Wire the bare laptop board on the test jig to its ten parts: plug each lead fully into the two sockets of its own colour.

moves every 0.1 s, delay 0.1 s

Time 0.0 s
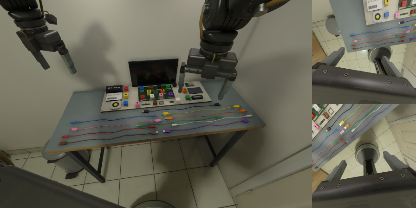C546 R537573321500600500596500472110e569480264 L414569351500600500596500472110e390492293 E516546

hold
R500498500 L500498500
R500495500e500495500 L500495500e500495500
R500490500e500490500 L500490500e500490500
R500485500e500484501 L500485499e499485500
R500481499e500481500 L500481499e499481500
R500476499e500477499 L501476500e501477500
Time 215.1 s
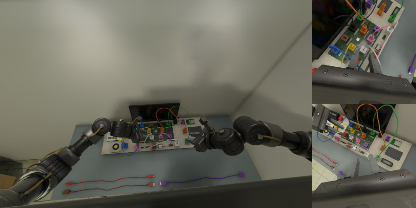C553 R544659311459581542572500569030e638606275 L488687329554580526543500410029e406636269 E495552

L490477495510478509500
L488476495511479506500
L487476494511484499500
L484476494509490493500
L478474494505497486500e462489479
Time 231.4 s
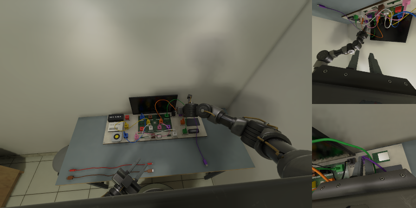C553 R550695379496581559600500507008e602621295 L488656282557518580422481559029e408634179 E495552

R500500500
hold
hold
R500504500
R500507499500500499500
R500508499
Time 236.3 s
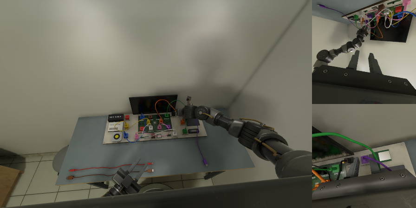C553 R550699379496581559600500507029e600623295 L488656283557518580422481559029e408634180 E495552

R501492494 L497500506504505506500
R502482488 L493499511508511513500
R503470481e523494493 L490499516513517520500
R503463475e526492491 L489499519516521525500
R507459466499498499500e529492487 L488500520519523528500
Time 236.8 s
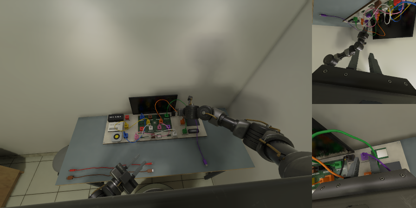C553 R550692374496581559600500507029e605622293 L486656286564520574435463566029e399635189 E495552

R512461457497496498500e528494483 L489499520520525529500
R517470448496495498500e529495480 L490499518521526529500
R520480442496494498500e530494477 L490499518521526528500
R522491438495493499500e532492474 L490500518522525528500
R523498437494492499500e534488472 L490499518523525528500
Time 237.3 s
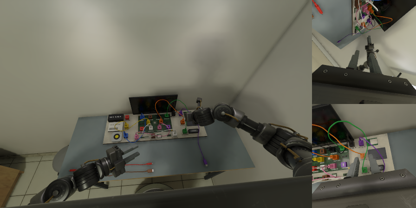C553 R556675351494583555599498514029e620618284 L481656296579533552494420560029e379632218 E495552

R523505435492492500500 L490499518524525529500
R523508435490493500500 L490499518524525529500
R523512435488494499500 L490500518524524529500
R522515437486496498500 L490500518524523529500
R522520438484498497500 L489500519524523529500
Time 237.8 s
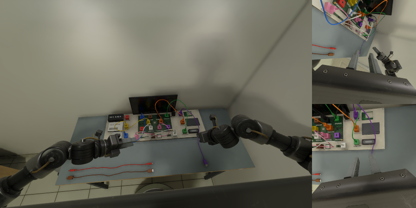C553 R567677319489590542596500526029e636611269 L476656306576554536553416513029e372624244 E495552

R521524440483499496500 L489499519523523530500
R518529448485500495500 L490499519522522531500
R515532457487501495500 L490499519522521531500
R511531471491501497500 L490499519520519529500
R506526484495500498500 L490499518518517526500
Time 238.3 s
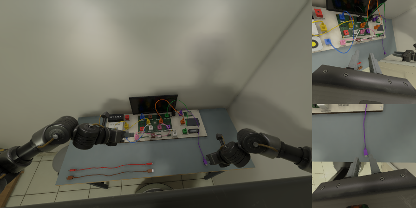C553 R577689292494598518596500528029e640610261 L470655315556574537581461457029e375617266 E495552

R503516494498500499500 L491499516514514521500
R500507498 L492500513510511516500
L495500508505506509500
hold
hold
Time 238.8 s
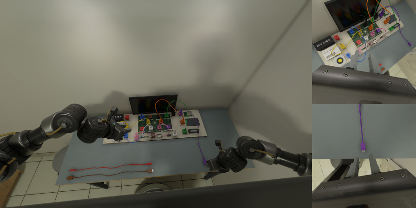C553 R578697287496599514596500527029e640612258 L466655323539581544575500434029e380613278 E495552

hold
hold
hold
R500501501
hold
hold
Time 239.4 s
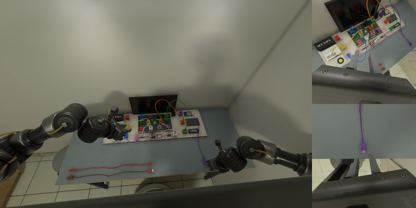C553 R578697287496599514596500527029e640612258 L466655323539581544575500434029e380612279 E495552

hold
R499510502500503500497
R498521504500506500500
R498527504500508500500
R498525504500507500500
R499522504500505500500e494508498
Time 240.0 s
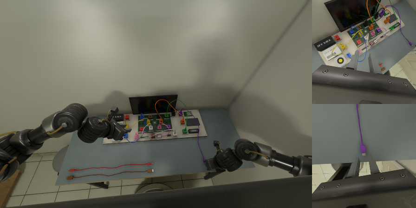C553 R578702289497599514597500522026e638616256 L466655323539581544575500434029e380612279 E495552

R499517503
R499511502
R499506500
R500503500
hold
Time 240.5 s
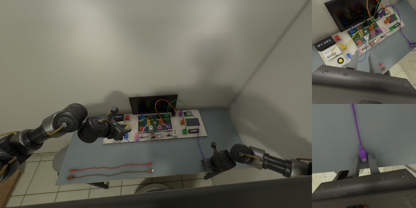C553 R577711290498599514599500517026e635619255 L466655323539581544575500434029e380613279 E495552

hold
hold
R500499500500500500474
hold
R500500500
hold
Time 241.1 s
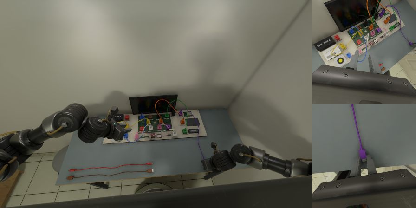C553 R577712290498599514599500517016e635619255 L466655323539581544575500434029e380613279 E495552

hold
hold
R500497500
R500492500
R500484500
R499477499
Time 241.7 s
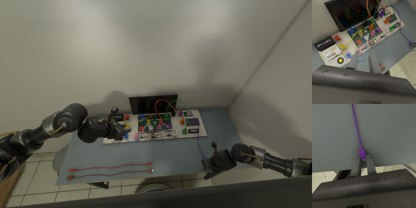C553 R577710290498599514599500517016e635618256 L466655323539581544575500434029e380613279 E495552

R500478500
hold
hold
hold
hold
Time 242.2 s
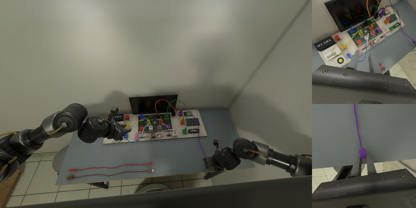C553 R577703290498599514599500517016e637616258 L466655323539581544575500434029e380613279 E495552

R498491501 L500500500500500500505
R494481504502499500500
R488471510509494500500
R483468514515489501500
R483472513516489501500
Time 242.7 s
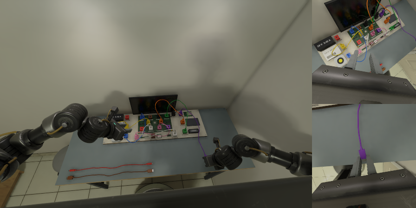C553 R574695293496598521598499522016e637615259 L466655323539581544575500434034e380613278 E495552

R487479510514491501500
R490485508511492501500
R491488507510493502500
R491489507509494502500
R492488508509494501500 L502499500
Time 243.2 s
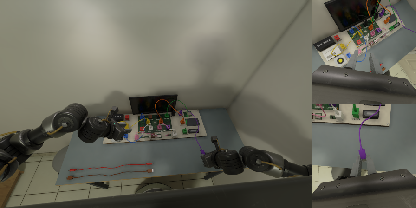C553 R568686297490591540593495536016e641614250 L466655323539581544575500434034e380613279 E495552

R490487509510492502500 L513495500498500495500
R488485511512491503500 L527489502496500490500
R482478517516487506500 L542484504492501484500
R475470523520484509500 L553480504490503480500
R468465528521483513500 L559478505487504480500
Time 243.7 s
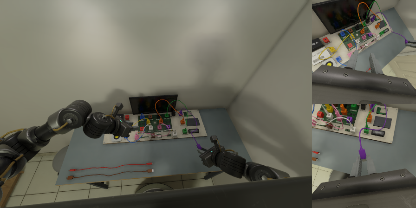C553 R561678304477580555586491550016e640616237 L479650324552577538573483434034e385614282 E495552

R463462530519484517500 L562477505486505482500
R461461532516486519500 L564476507487505488500
R462463531513488519500 L564479506489503494500
R464465529510491516500 L565483506491501498500
R468469525508493513500 L561490505493500499500
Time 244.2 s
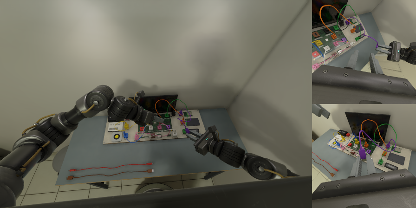C553 R543659319444550565574497567016e639617240 L511639326570570517562453437034e405614295 E495552

R472474520506494510500 L546501504
R479482515504496507500 L527511504
R487489509 L515516504
L511514503
L510511502
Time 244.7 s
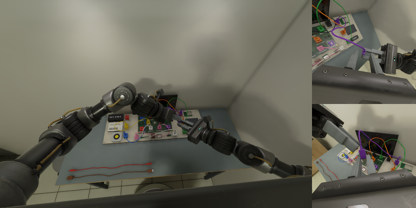C553 R533649327433537565570500572016e634622249 L529642328570570514562450440034e425613301 E495552

L509508501
L505505501
hold
hold
hold
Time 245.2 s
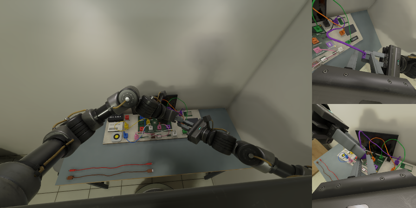C553 R533649327433537565570500572016e634622249 L532645329570570514562450439034e428615300 E495552

hold
L500500500500500500466
hold
hold
hold
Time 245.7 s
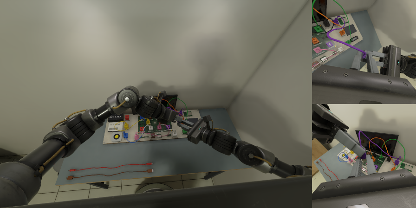C553 R533649327433537565570500572016e634622249 L532645329570570514562450439011e428615300 E495552

hold
hold
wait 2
R500500500500500500513
hold
hold
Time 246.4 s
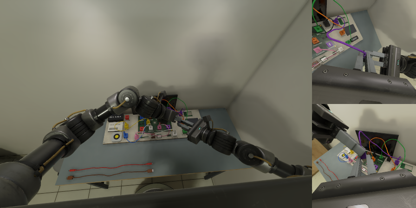C553 R533649327434537565570500572021e634622249 L532645329570570514562450440008e428615300 E495552

hold
R507498498
R519495494e518480496
R530495497497505503500
R537499504492515509500
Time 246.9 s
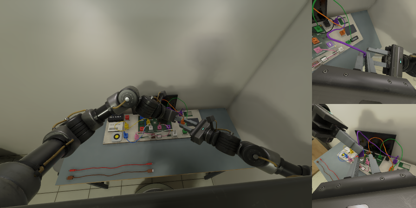C553 R538648326434538565570501571029e637619248 L532645329570570514562450440008e428615300 E495552

R534503510489520506500 L499505503501497501500
R526506511490517494500 L495514512503492501500
R516506511491511483500 L491526521505485502500
R512507510491507478500 L488536527507479504500e498521482
R510506508491504479500 L488543529507475509500e506520483
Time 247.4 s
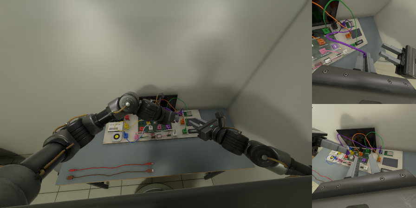C553 R551650331455553572586504550029e641614247 L530652335565571527571454447008e427619298 E495552

R510505506491503484500 L490547526506474514500e518514488
R508505506492502489500 L493549522504474518500e530508494
R508506505492501493500 L495549518503475520500e540502499
R509507506491500496500 L495546515502477519500e545498502
R510507507489500498500 L496542513502478517500
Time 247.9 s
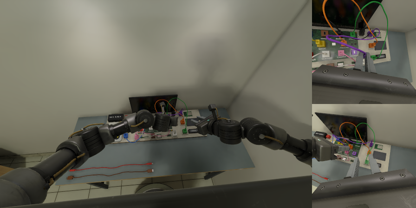C553 R555653334471570565588492547029e640608266 L526676346527580554596481481008e437625292 E495552

R510508507488500499500 L497536510502482513500
R509508507488500500500 L499529506502486510500
R507507505491500501500 L499524504501490506500
R503504501495500501500 L499519503501494503500
L499514502
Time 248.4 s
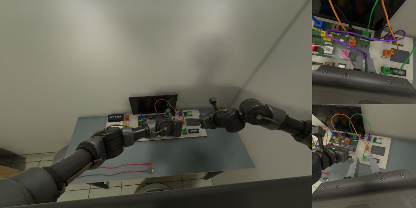C553 R560656337471580552588500548029e639600278 L524693351497581559600499506008e458622291 E495552

L500507501
hold
hold
hold
L499503500499500501500
L499507500
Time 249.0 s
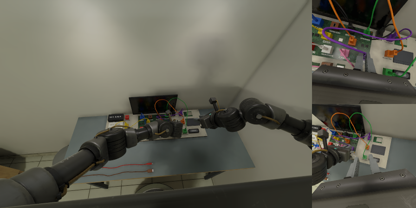C553 R560656337471581552588500548029e639599278 L525695351496580559600500507008e461622290 E495552

L499507500
L500506500
L500506500
L500506499
L500505499
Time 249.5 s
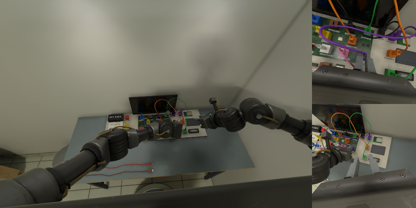C553 R560656337471581552588500548029e639599279 L524698351495581559600501507008e463622290 E495552

hold
R500500501
hold
hold
L500506500498500499500
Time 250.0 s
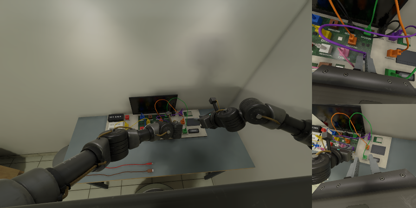C553 R560656337471581552588500548029e639599279 L524699351495580559600501507008e463622290 E495552

L500508500
L500509500
L500509500498501500500
hold
hold
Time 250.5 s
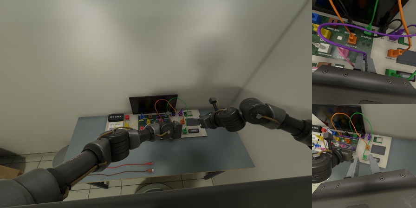C553 R560656337471581552588500548029e640599279 L525700352495581558600500507008e464622289 E495552

hold
hold
L500505500500501499500
hold
L500504500
hold
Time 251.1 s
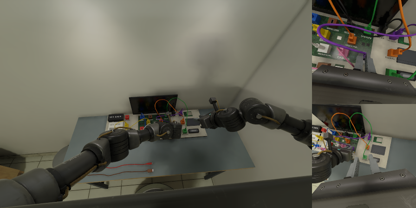C553 R560656337471581552588500548029e640599279 L525700352496581559600500506008e464622289 E495552

hold
L500504500499500500521
hold
hold
hold
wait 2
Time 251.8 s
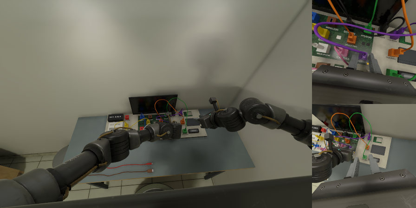C553 R560656337471581552588500548029e639599278 L524701351496581558600500506029e464622288 E495552

L499498499
L500493495
L500485491
L500476485
L498470482499502500500e478504502
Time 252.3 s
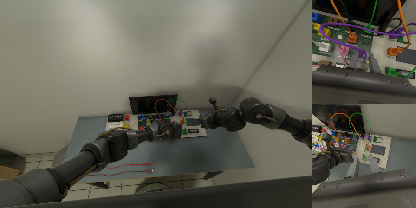C553 R560656337471581552588500548029e639599278 L524698349496581558600500506029e461623289 E495552

L496467479497511503500
L492468479494522505500
L489473479493531507500
L486479481494536507500
L484486480496539507500e475510492
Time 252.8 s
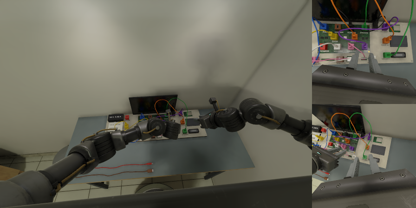C553 R560656337471581552588500548029e639600278 L522683339506585552598505480029e447628288 E495552

L483491480497540506500e474504497
L483495480499542506500
L483498479501544505500
L482501479504545505500
L482502479506545504500
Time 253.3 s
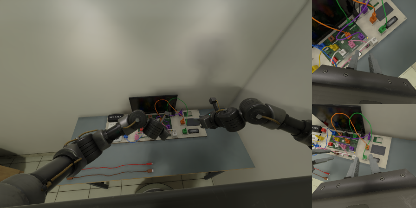C553 R560656337471581552588500548029e639600278 L513678329529588537560513421029e431629287 E495552

L483503480508545502500
L483503481511545501500
L484504481513544501500
L484505482516543500500
L485506482518542500500
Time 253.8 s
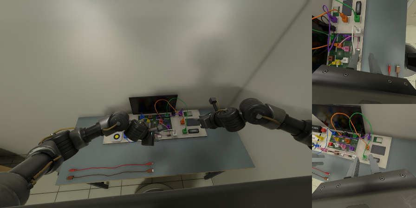C553 R560656337471581552588500548029e639600278 L505679320548585521488531406029e411624288 E495552

L485506482520541499500
L485506483522540499500
L485507484523540499500
L486507484525538499500
L487507485526536498500
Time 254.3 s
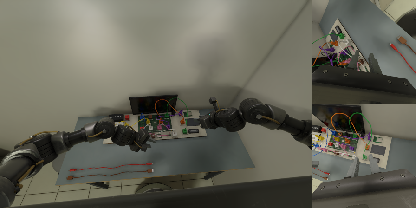C553 R560656337471581552588500548029e639600278 L497682311561579511433558452029e396621283 E495552

L487508485528536498500
L487508485529535498500
L487508485530533498500
L487509485530532498500e483495489
L488511485531532498500e485495490
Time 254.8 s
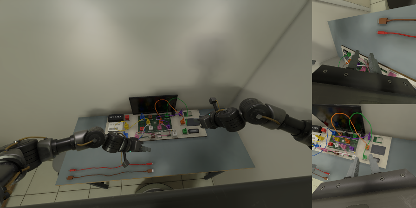C553 R560656337471581552588500548029e639600278 L490686303569572507429565528029e386619277 E495552

L488512486532532497500
L488513485532531498500
L489515486532529498500
L491516486531527498500
L492518487527524498500
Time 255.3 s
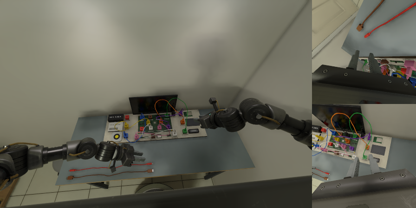C553 R560656337471581552588500548029e639600278 L484693296576565506464533587029e380618272 E495552

L495520490521519499500
L499521493516514499500
L501515496509507499500
L501507498503503500500
hold
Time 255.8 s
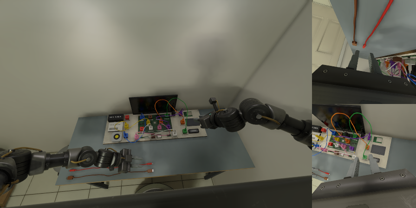C553 R560656337471581552588500548029e639600278 L482702291579561504493501600029e381620270 E495552

L500500501500500500500
hold
hold
hold
L507506500500500500491
